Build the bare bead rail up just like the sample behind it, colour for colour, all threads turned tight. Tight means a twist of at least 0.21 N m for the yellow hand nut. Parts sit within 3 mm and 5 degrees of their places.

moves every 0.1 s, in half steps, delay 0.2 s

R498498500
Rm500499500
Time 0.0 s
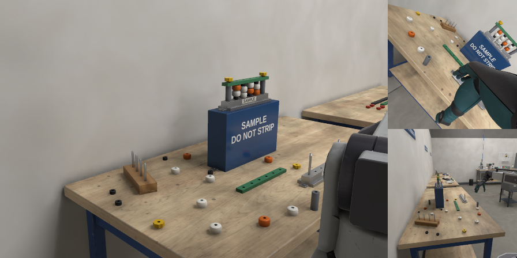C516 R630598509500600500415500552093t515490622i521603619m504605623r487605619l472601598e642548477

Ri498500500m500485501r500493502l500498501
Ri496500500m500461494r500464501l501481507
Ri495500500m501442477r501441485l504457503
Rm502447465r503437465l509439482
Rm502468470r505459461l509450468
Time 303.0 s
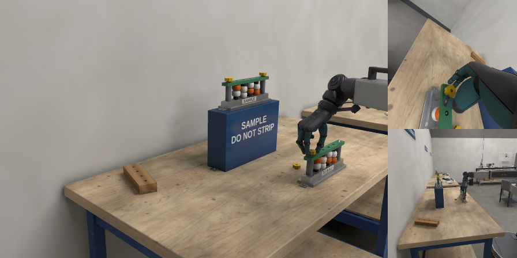C516 R600601545500600501408501460027t515527622i524568623m506569623r492532578l482532570e632550536

Rt502519493i498491498m500491496r500499496l501499496
R500500500500528500500t501513496i499495498m500494497l502499496
R500500500500570500500t501515495i499494498m500493497r500499496
R498498500500598500500t501517494i499492498m499491497r500499496l502500496
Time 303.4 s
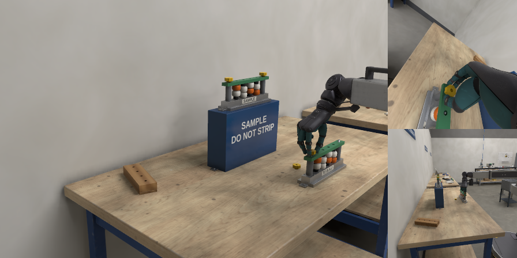C516 R600601545500600500410500456024t516528622i524565623m506567623r492531578l482532570e632550537

R498498500500604500500t502520493i498490498m499489496r500499496l501499496
R498498500502604502500t503523491i498489497m499487495r500499496
R498498502504606501500t504526489i498488496m500485494r500499496l501499496
R498498502502608500500t504526489i498487496r500499496
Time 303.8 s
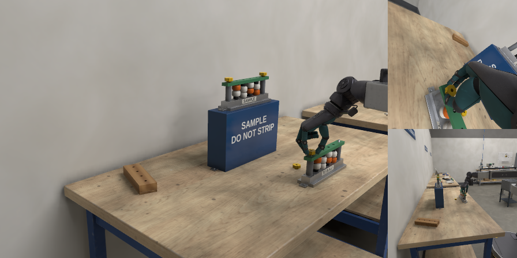C516 R600601545501600499402501519021t515529621i524564622m506567622r492530572l483531564e636550520

R498498502502606500500r500499496l501500497
R498498502504604499500r500499496
R498498502502604500500t503525490r500500496l500501498
R498498502502606500500t503523490
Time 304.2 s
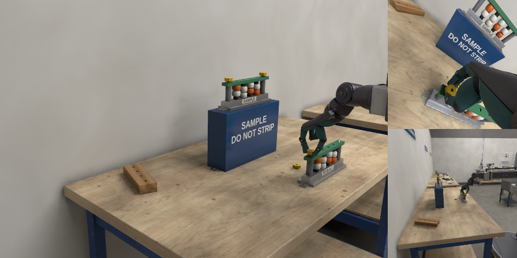C516 R600602545500600499438501578020t515530621i523565622m507567622r492529569l484530560e629550502

R499498504502606498500t503522491i498488497m499486494r499500497l500501499
R499498504502606498500t503521491r499500497
R501498504502606498500t503520492i499489498m499487495
R501498504500606498500i499489497
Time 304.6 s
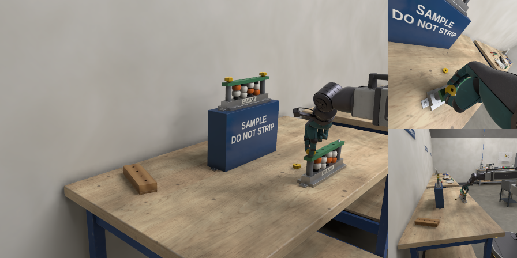C516 R600602545499600499522501598021t515530621i523565622m507567623r492528565l483531557e612550497

R501498504500606500500t502519493i499490497m499488495
R502498502500606500500t501509497i499495499m500494498r500500499
R502498502498606498500t501500500i499500500m501500500r500500501
R500498502498576498500t500499500i499501500m500501500r500500501
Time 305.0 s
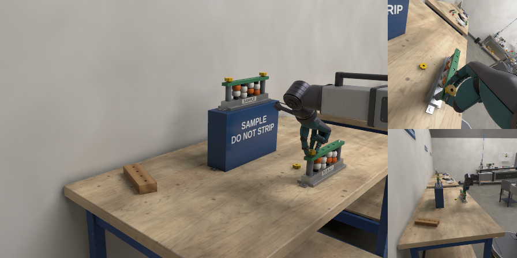C516 R600602546499600501580500560021t515530621i524564623m506567622r492528564l483531557e594550508

R500498502498534498500i499501500m500501500r499500500
Rt500499500i500501500r500500499
Rt500499500i500501500m500501500
Rt500494500i500506500m500505500r500500501l500500501
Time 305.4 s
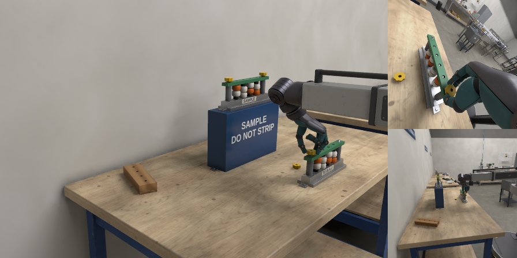C516 R600601546500600501600500499025t515528621i524566623m506569623r492528565l483531557e587550522

Rt500493500i500507500m500506500r500501506l500499505
Rl500499507
R500500502500496500500m500501500l500500506
R500500502500460500500r500501503l500501504
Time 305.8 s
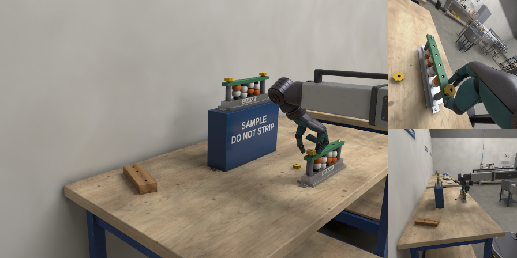C516 R600601546501600500600499499036t515523621i524572623m507574623r492529569l483530559e587550522

R500500500500418500500r500501503l500501503
R500500498500398500500r499501503
R500500498500394500500r499501503l500501502
R500500498500394500500r499501503l500501502
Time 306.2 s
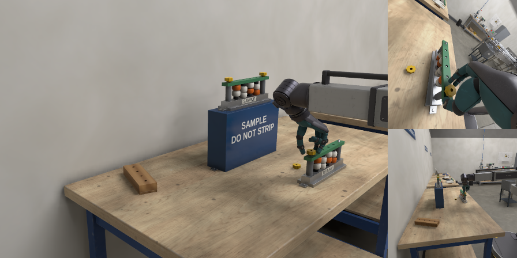C516 R600601546500600500592500539038t515521621i524574623m507574623r492530573l482531565e590550515

R502498500502394500500r500501503l500501502
R502498500502394502500l500501502
R502500500500394502500l500501504
R502500500500394502500
